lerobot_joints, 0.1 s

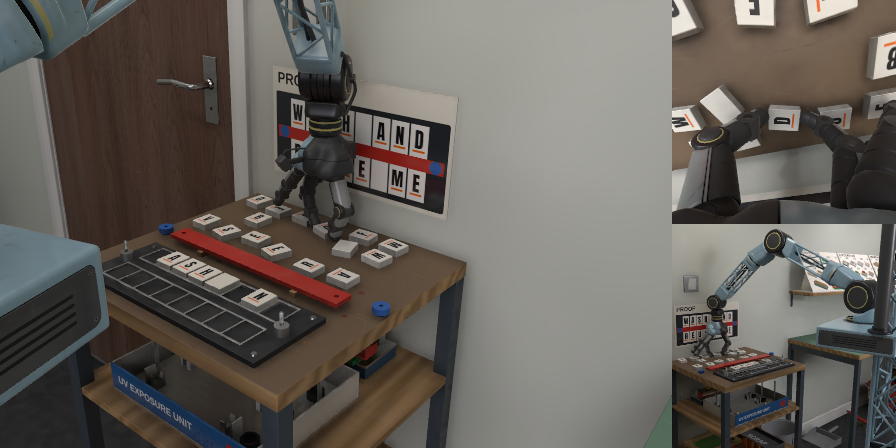R joints 10 60 13 78 -17 44 -47, 856 -32 24, 0 -1 -100, 56 83 0, 41, tips 0 -33 176, 30 125 157, 0 32 178, -30 124 157. Torso joints 552. Base. Camera -215 -483 524, 85 34 -40, 38 -92 2
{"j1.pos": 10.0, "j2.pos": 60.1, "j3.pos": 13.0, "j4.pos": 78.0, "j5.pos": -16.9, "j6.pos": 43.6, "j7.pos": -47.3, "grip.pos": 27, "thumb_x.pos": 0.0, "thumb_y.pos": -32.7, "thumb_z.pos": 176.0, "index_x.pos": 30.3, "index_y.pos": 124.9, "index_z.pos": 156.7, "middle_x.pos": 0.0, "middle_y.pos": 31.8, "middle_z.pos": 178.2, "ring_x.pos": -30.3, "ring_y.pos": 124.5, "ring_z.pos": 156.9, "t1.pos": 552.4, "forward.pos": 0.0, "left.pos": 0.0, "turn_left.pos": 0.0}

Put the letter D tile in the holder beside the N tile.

{"j1.pos": 10.0, "j2.pos": 60.0, "j3.pos": 12.9, "j4.pos": 78.1, "j5.pos": -16.9, "j6.pos": 43.8, "j7.pos": -47.3, "grip.pos": 15, "thumb_x.pos": 0.0, "thumb_y.pos": -19.7, "thumb_z.pos": 172.0, "index_x.pos": 30.3, "index_y.pos": 117.9, "index_z.pos": 162.7, "middle_x.pos": 0.0, "middle_y.pos": 9.8, "middle_z.pos": 171.2, "ring_x.pos": -30.3, "ring_y.pos": 117.5, "ring_z.pos": 162.9, "t1.pos": 552.3, "forward.pos": 0.0, "left.pos": 0.0, "turn_left.pos": 0.0}
